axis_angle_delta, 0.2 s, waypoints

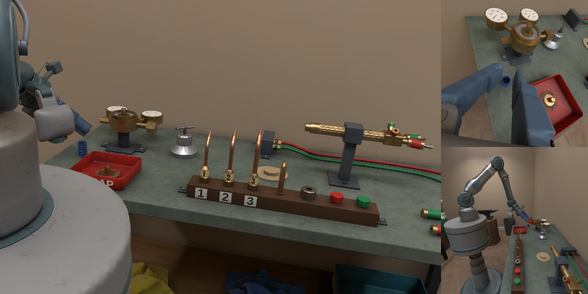R 560 -66 75, 43 -59 -68, -81 -59 0, 23. Camera -398 -164 404, 91 -22 -36, -20 -98 9

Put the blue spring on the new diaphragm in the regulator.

position: 0.5 -1.3 -2.0; rotation: -0.15 -0.98 0.15 0.1; gripper: 3.1
